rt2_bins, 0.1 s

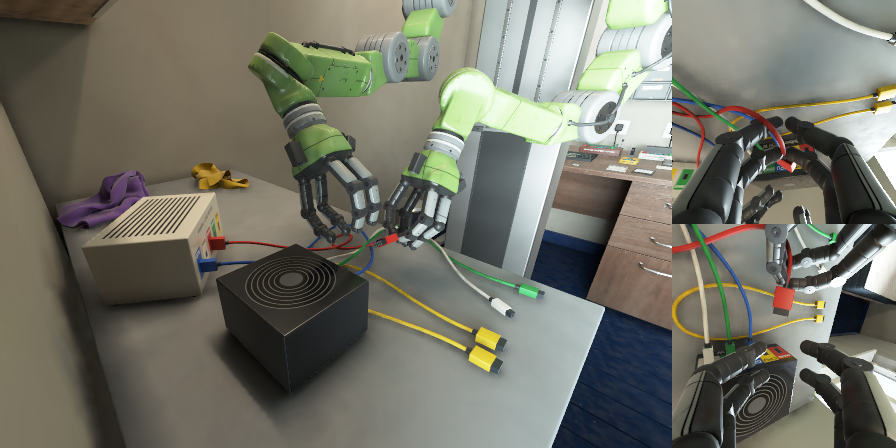R 619 35 138, -1 55 -84, -15 83 54, 37, tips 19 -27 146, 18 26 147, -18 26 147, -18 -26 147. L 510 60 86, 49 -5 -87, 23 97 7, 1, tips 19 8 146, 18 -9 147, -18 -8 143, -18 9 143. Base. Camera 913 319 325, -62 -66 -41, -72 69 -2

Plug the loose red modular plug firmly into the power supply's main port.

0 122 125 128 125 142 121 181 128 128 128 128 128 128 128 128 128 128 128 128 128 128 128 128 128 128 254 128 128 128 128 128 128 128 128 128 128 128 128 128 128 128
